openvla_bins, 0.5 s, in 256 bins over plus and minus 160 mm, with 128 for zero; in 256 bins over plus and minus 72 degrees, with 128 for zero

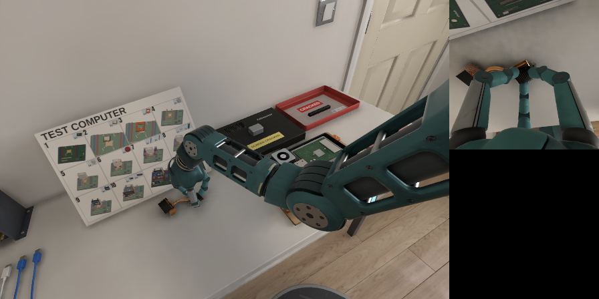R -88 144 663, 13 73 67, 94 12 -31, 20, tips 0 -19 151, 15 8 151, -16 9 151. Base. Camera 559, -13 -73 -67

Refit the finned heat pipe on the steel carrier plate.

126 118 119 128 128 128 8 128 122 132 135 132 135 120 131 135 128 128 128
